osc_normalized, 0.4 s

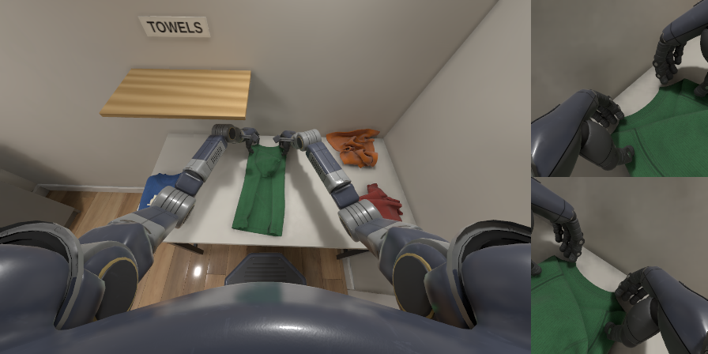R 641 -81 30, 4 22 -98, 99 9 6, 44, tips 15 17 124, 21 76 125, 4 76 125, -12 77 121, -28 79 109. L 654 52 31, -1 -22 -98, -94 32 -6, 44, tips 15 -17 124, 21 -76 125, 4 -76 125, -12 -77 122, -28 -78 109. Base. Head 0 60. Camera 103 0 694, 50 0 -87, 0 -100 0

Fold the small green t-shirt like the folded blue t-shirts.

[0.017, 0.008, -0.011, -0.002, 0.023, 0.007, 0.09, 0.000, 0.000, 0.000, 0.000, 0.000, 0.000, 0.000, 0.000, 0.000, 0.000, 0.000, 0.000, 0.000, 0.000, 0.000, 0.008, 0.000, -0.005, -0.002, 0.010, 0.000, 0.08, 0.000, 0.000, 0.000, 0.000, 0.000, 0.000, 0.000, 0.000, 0.000, 0.000, 0.000, 0.000, 0.000, 0.000, 0.000, 0.000, 0.000, 0.000, 0.000, 0.000]
